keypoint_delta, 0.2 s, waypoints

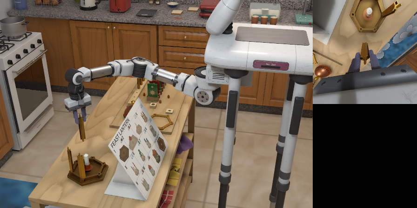R -370 961 1564, 1 100 0, -81 1 -58, 26. Base. Camera 1181, -1 49 87, 100 2 0

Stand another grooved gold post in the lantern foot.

R485507456474501487520500511 B500500500
